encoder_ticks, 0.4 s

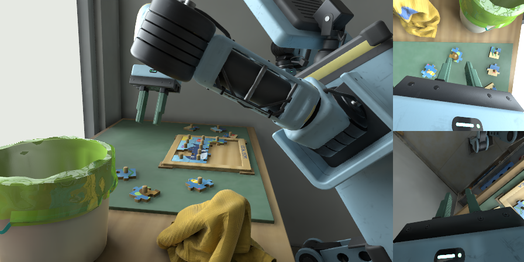R joints 142 70 -77 123 121 -116 64, 364 -333 176, -23 0 -97, 5 100 -1, 33. L joints 168 53 -114 109 106 -114 -22, 460 359 192, -12 39 -91, 95 31 1, 33. Torso joints 230. Base. Camera -9 836 348, 55 -79 -26, -81 -58 4
3662,2848,1171,3442,3430,728,2771,33,3958,2651,751,3291,3249,755,1794,33,230,0,0,2048

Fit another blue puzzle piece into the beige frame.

3716,2657,1001,3304,3289,776,2254,33,3880,2679,694,3352,3169,856,1838,33,231,0,0,2048
